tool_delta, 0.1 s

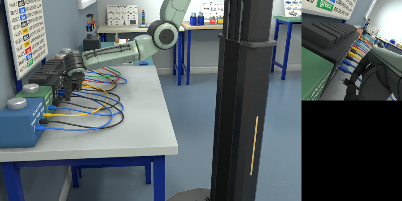R -357 458 1294, -23 95 23, -8 -25 97, 1, tips 23 41 129, 24 67 132, 8 55 75, -14 52 67. Base. Camera 1357, 0 35 94, 100 1 0

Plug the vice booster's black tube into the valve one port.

R506500500500500500499t502513494i503487492m500500500r500500500 B500500500
